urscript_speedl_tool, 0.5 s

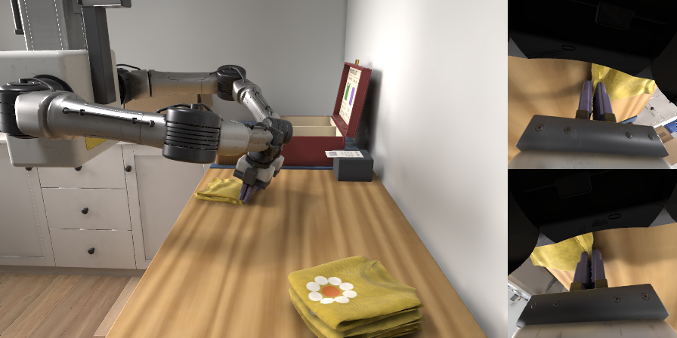R -27 404 1020, -32 94 10, 90 33 -29, 4. L 5 405 1120, -32 94 10, -90 -34 29, 6. Base. Camera 427, 0 31 95, 100 1 0

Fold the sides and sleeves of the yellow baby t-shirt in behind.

speedl(in_tool([-0.001, -0.008, -0.023, -0.04, 0.01, 0.00]), a=5) # right
rq_move(255) # right
speedl(in_tool([0.000, 0.009, -0.024, 0.05, -0.01, 0.00]), a=5) # left
rq_move(238) # left
set_base([0.000, 0.000, 0.000])
